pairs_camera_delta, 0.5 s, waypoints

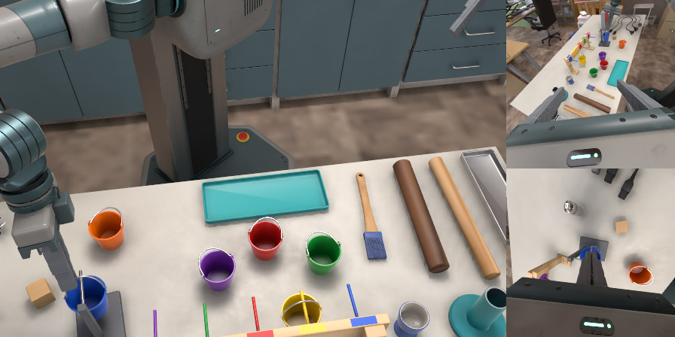R -291 175 803, 8 80 59, -26 -56 79, 2. L 384 -193 819, -61 78 16, -62 -59 51, 128. Camera 881, 0 -62 -79

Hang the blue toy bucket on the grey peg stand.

R: position x=+0 y=+4 z=+5 rotation rx=+0.1 ry=-0.4 rz=+0.3 grip=+20 | L: position x=+0 y=+0 z=+0 rotation rx=-0.1 ry=+0.0 rz=+0.0
